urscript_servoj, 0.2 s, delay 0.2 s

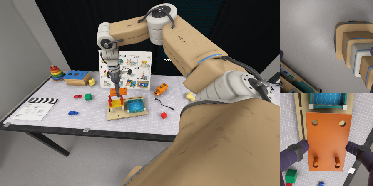R joints 110 33 -119 79 -74 18 -4, 464 -328 939, 1 -1 -100, -76 66 -1, 51, tips 0 -33 145, 0 35 146. L joints 145 31 -135 86 -84 44 -141, 406 358 1134, 0 0 -100, 0 -100 0, 126, tips 0 75 146, 0 -74 147. Torso joints 504. Base. Head -50 45. Camera 77 -60 1376, 45 -54 -71, -76 -64 1
servoj([1.9119, 0.5719, -2.0811, 1.3870, -1.2867, 0.3127, -0.0627]) # right
rq_move(152) # right
set_thumb([0.000, -0.033, 0.145]) # right
set_index([0.000, 0.035, 0.146]) # right
servoj([2.5390, 0.5437, -2.3590, 1.5001, -1.4713, 0.7766, -2.4690]) # left
rq_move(0) # left
set_thumb([0.000, 0.075, 0.146]) # left
set_index([0.000, -0.074, 0.147]) # left
set_torso([0.504])
set_base([0.000, 0.000, 0.0000])
set_head([-0.8710, 0.7835])

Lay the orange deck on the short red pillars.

servoj([1.9118, 0.5733, -2.0811, 1.3873, -1.2860, 0.3126, -0.0635]) # right
rq_move(183) # right
set_thumb([0.000, -0.003, 0.134]) # right
set_index([0.000, -0.011, 0.127]) # right
set_base([0.010, 0.010, 0.0075])
set_head([-0.8683, 0.7830])
